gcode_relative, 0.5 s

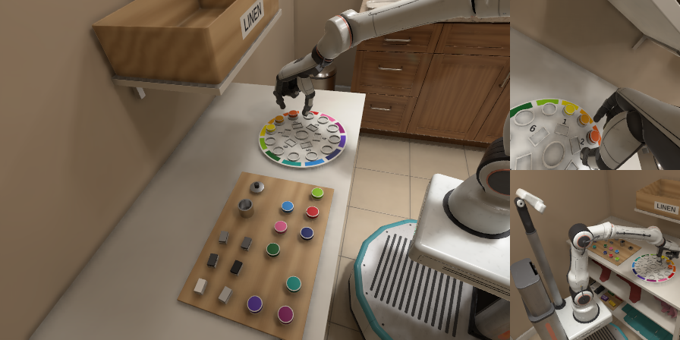R 650 -63 876, 1 1 -100, 100 -6 1, 41, tips 21 24 176, 22 110 178, 9 62 103, -14 58 90, -31 56 80. Camera 282 663 1438, 43 -54 -72, -85 -52 -11

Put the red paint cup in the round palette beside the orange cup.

G91 G1 X-59.9 Y92.4 Z10.9 A0.0 B0.3 C9.2 S41.8
M100 (thumb) -0.1 -1.1 0.0
M100 (ring) 0.1 -1.2 2.7
M100 (little) 0.7 -0.1 2.5
